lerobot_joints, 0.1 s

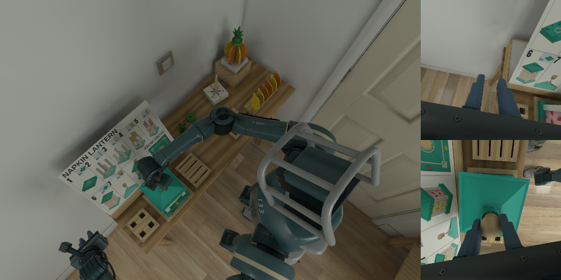R joints 90 -9 -83 60 -94 96 157, 483 107 235, 0 0 -100, -100 -2 0, 30. L joints 69 66 -62 87 -102 57 4, 610 392 257, 65 -18 -74, -27 -96 -1, 22. Torso joints 435. Base. Camera 205 239 1247, 17 -35 -92, -90 -44 1
{"right_j1.pos": 89.9, "right_j2.pos": -8.6, "right_j3.pos": -82.8, "right_j4.pos": 59.8, "right_j5.pos": -93.8, "right_j6.pos": 96.1, "right_j7.pos": 157.3, "right_grip.pos": 28, "left_j1.pos": 69.4, "left_j2.pos": 65.6, "left_j3.pos": -61.8, "left_j4.pos": 87.0, "left_j5.pos": -101.7, "left_j6.pos": 56.8, "left_j7.pos": 3.5, "left_grip.pos": 20, "t1.pos": 435.1, "forward.pos": 0.0, "left.pos": 0.0, "turn_left.pos": 0.0}

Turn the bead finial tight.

{"right_j1.pos": 89.9, "right_j2.pos": -8.6, "right_j3.pos": -82.9, "right_j4.pos": 59.8, "right_j5.pos": -93.7, "right_j6.pos": 96.1, "right_j7.pos": 155.2, "right_grip.pos": 20, "left_j1.pos": 69.4, "left_j2.pos": 65.6, "left_j3.pos": -61.8, "left_j4.pos": 87.0, "left_j5.pos": -101.7, "left_j6.pos": 56.8, "left_j7.pos": 3.5, "left_grip.pos": 20, "t1.pos": 435.1, "forward.pos": -0.1, "left.pos": 0.0, "turn_left.pos": 0.0}
